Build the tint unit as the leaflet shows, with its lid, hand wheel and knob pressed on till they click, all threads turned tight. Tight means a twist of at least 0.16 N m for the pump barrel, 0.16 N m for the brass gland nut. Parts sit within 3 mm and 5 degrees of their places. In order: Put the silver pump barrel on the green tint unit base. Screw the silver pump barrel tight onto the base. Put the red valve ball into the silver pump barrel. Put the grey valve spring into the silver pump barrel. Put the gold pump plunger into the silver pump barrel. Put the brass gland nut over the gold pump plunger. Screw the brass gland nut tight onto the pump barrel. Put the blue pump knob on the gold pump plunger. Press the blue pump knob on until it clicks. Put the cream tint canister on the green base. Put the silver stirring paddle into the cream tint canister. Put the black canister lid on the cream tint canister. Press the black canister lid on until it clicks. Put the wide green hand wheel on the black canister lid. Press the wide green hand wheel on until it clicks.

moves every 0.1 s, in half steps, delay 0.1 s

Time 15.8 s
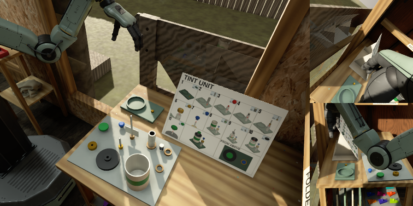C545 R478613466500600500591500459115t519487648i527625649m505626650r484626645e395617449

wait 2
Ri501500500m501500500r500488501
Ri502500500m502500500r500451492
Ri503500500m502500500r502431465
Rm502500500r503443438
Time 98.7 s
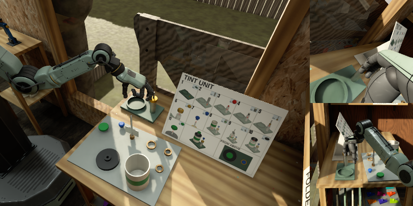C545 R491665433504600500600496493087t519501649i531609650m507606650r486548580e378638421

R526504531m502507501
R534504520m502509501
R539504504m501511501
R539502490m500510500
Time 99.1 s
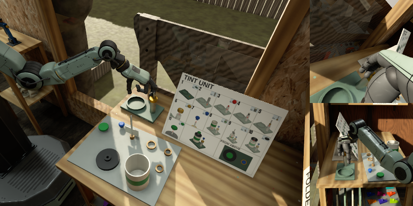C545 R496665439504600500600496494089t519501649i531610650m510608650r486548580e382636424

R532500476m499508500
R523500467m498503499
R510500463m498499499
R500500462m498497500
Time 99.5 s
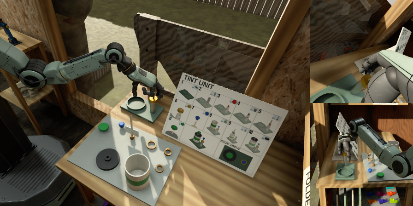C545 R503665434503600500600497494093t519501649i531610650m509617650r486548580e388631422

R496500462m499495500
R496500462
R488502465m500497500
R478502468i498495501
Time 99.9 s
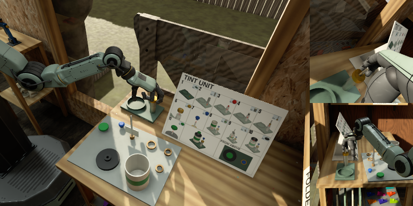C545 R502665426504600500600496495093t519501649i532615649m508612650r486548580e387632419

R468502479i498493501
R461502494i499492501
R461502508i501492501
R466504522
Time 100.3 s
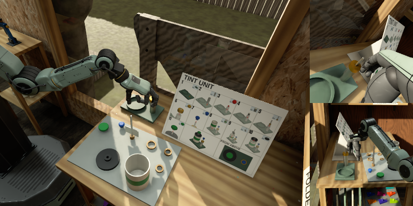C545 R495665422504600500600496494091t519501649i529611650m508611650r486548580e382636417

R479502532
R488502540i502501500
R496500539i501503499
R502500538i501504499
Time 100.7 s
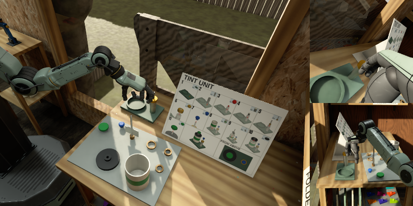C545 R491665429504600500600496494088t519501649i531606651m507611650r486548580e378639419

R506500540i500503500
R514504539i500502500m503504500
R526504533m503507501
R534504520m503509501
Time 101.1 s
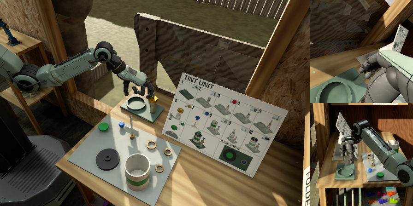C545 R492665436504600500600496493087t519501649i531610650m507604649r486548580e379638423

R539504504m501510501
R539502490m500510500
R532500478m498508500
R523500469
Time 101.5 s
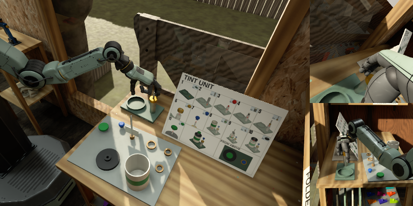C545 R501665438503600500600497495092t519501649i531610650m511615650r486548580e386633424

R510498465m498499500
R500498462m499496500
R496500462m499495500
R496502460m500495500
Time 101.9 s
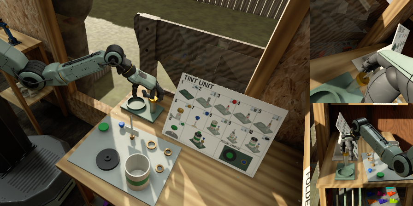C545 R503665431503600500600497494093t519501649i531611650m508616650r486548580e388632421

R488502463
R476502468i498495501
R468502481i498493501
R467502492i499492501
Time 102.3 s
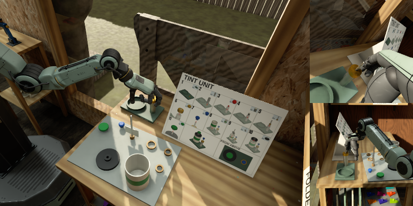C545 R500665422504600500600496494093t519501649i530615649m508611650r486548580e385634417

R495502494i500491501
R526502497i501493501
R540500514
R536498530i501500500
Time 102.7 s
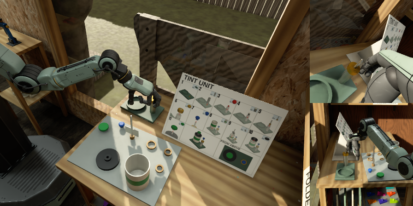C545 R501666421503600500600497494088t519501649i530606650m508611650r486548580e385634416

R519498540i501501500
R503498542i501502500
R499498526i501501500
Ri501501500
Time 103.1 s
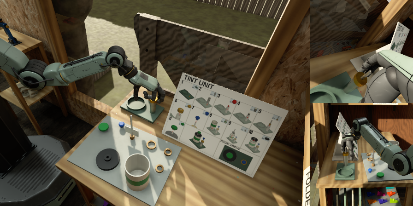C545 R504665430503600500600497494090t519501649i531609650m508611650r486548580e389631420

Ri500501500
hold
Ri499501500
R492498497
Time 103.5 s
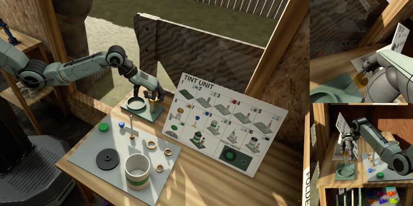C545 R504665430503600500600497494090t519501649i531610650m508611650r486548580e389631420

R487500489
R490502481
R493502475i500498500
R487502471i500496500
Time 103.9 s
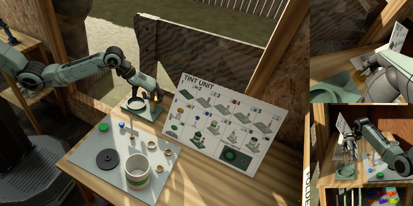C545 R503665428504600500600496494092t519501649i531614650m508611650r486548580e387632419

R477502472i500495500
R468502481500500500500i499493501
R461502494i499492501
R461502508i500491501
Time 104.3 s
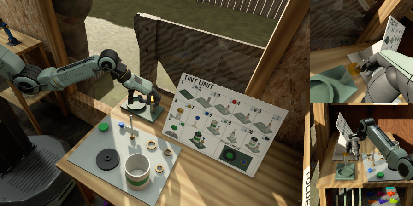C545 R498665422504600500600496494093t519501649i530615649m508611650r486548580e384635417

R468504516i501492501
R492502501
R518502482i502498500
R538498482i501503500
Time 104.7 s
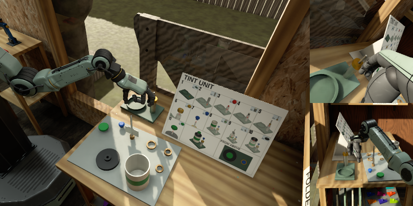C545 R494666422504600500600496494088t519501649i530606650m508611650r486548580e379638417

R546498497i500505500
R542496519
R532498535
R519498540
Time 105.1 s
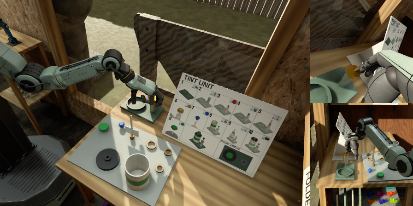C545 R502665422503600500600497494090t519501649i531610650m508611650r486548580e387632417

R504498540
R500500522
R499500506
hold
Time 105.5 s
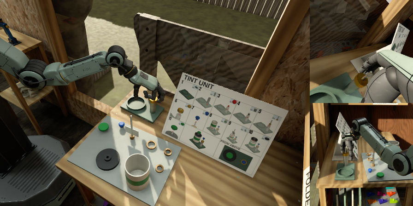C545 R504665430504600500600496494090t519501649i530610650m508611650r486548580e389631420

hold
R508500495500474500500m500498500
R515500490500448500500t500504500i500497500m500495500
R519498490500438500500t500507500i500493500m500492500
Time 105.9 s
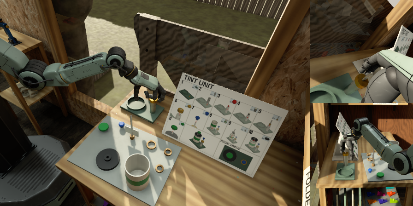C545 R505665430504600500600496508089t519501649i530610650m508609650r486548580e389630419

R517500494500436500500t500510500i500490500m500490500
R518500498502438500500t500510500i500490500m500489500
R516500502502438500500t500510500i500490500m500489500
R512498503502444500500t500509500i500490500m500490500
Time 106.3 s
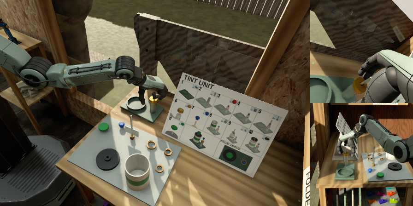C545 R509666429503600501585497553066t519513649i530598650m508597650r486548580e398622412

R506498503502454500500t500509500i500490500m500495500
R504498502500460500500t500508500i500495500m500495500
R502498502500464500500t500503500i500497500
R502498502502480500500t500499500i500498500m500499500
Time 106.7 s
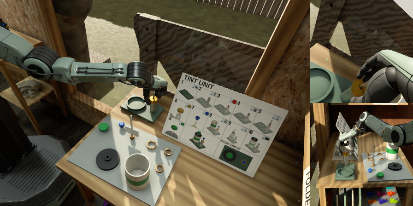C545 R511665430502600502561497579046t519523649i530588650m508588650r486548580e408608408

Rt500505499i500496499m500497499r500500499
R500500500500500500500t500503500i500499500m500499500r501500500
Rt500502500r500500501
Rt500501500i500499500m500499500r500500501
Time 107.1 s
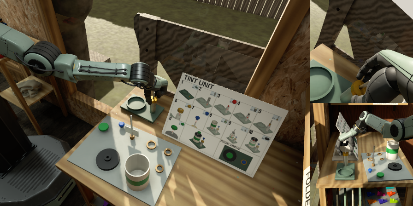C545 R511665430502600503556496583041t519526649i530586650m508586650r487548580e412603407

Rt500504500i500494500m500495500
Rt500505500m500495500
Rt500501500i500494500m500495500
R500500500500502500500t500499500i500494500m500495500
Ri500499500m500495500
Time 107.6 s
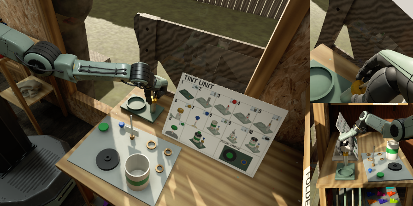C545 R511665430502600503556496583034t520528649i531581650m508581650r487548580e412603407

Rt500507499i500497499m500498499r500500499
Rt501518496i499492497m500495497r500500497
R498500498500504500500t502523495i499489497m499492497r500500496
R500500500500510500500t502521495m499492497r500500496
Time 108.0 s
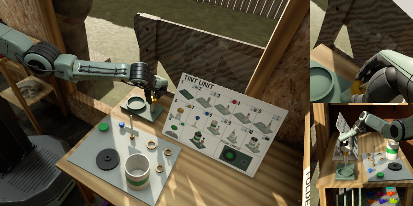C545 R511665430502600503557496582031t519529649i531579650m508579650r487548579e411603407

R500498500500516500500i498489497m500491497r500500496
R500500500500530500500t502520495r500500497
R500500500500544500500t503521495i498488497r500500497
R500500500500550500500t503522494m499491496r500501497
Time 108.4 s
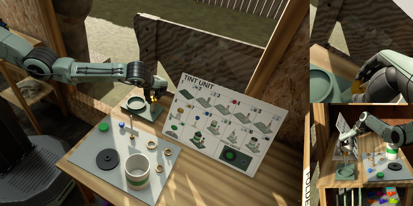C545 R511666430502600503568496573029t519530649i531578650m508578649r487548574e407610409

R500500500500554500500t503525493i498487496m499489496r500501497
R500500500500556498500t504525493r500501497
R502500500498556498500r500501497
R502500500498556500500t507527492i497486496m500488495r500501498
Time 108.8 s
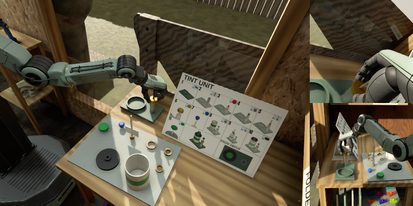C545 R511665430503600502589496545029t517530648i531578650m508579649r487549570e398622414

R500500498500558500500t508528492m500487495r500502499
R500500500500558500500
R500502500500556500500t510528492
R500500500500556500500
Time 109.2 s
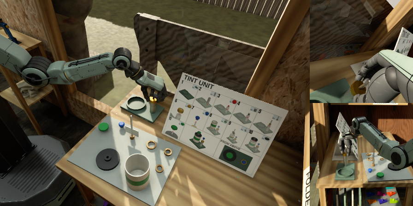C545 R511665430504600500600496498028t514531648i531577650m509578649r487552568e394626420

R500500500498558502500t513528491
R500502504498560502500i497485495m499491496
R500502504500562500500
R503500508500554500500t515528492i497484495m499494498
